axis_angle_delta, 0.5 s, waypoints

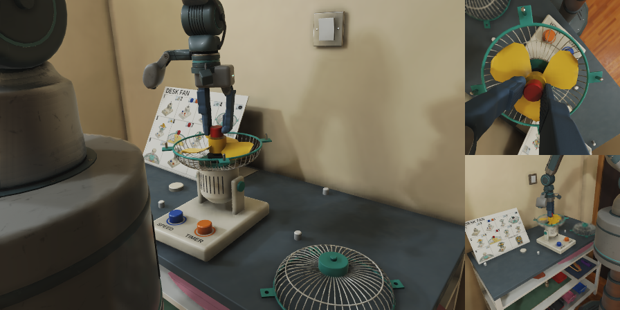R 450 248 241, 0 -1 -100, -64 77 -1, 30. Base. Camera 12 -460 464, 54 77 -33, 81 -59 -4

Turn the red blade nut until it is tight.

position: 1.5 0.3 0.0; rotation: -0.01 -0.01 -1.00 62.0; gripper: 0.0
